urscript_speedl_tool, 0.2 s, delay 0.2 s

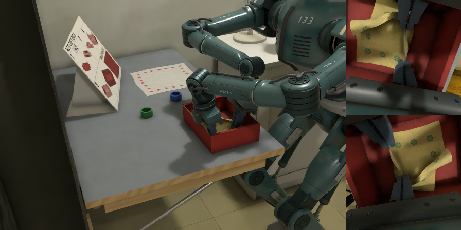R 159 684 1123, -23 97 -2, -35 -7 94, 2. L 81 685 1081, 18 97 15, 35 8 -93, 3. Base. Camera 1488, -3 49 87, 100 7 0

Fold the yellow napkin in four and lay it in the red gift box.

speedl(in_tool([0.000, 0.000, 0.000, 0.00, 0.00, 0.00]), a=5) # right
rq_move(246) # right
speedl(in_tool([0.000, 0.000, 0.000, 0.00, 0.00, 0.00]), a=5) # left
rq_move(244) # left
set_base([0.000, 0.000, 0.00])
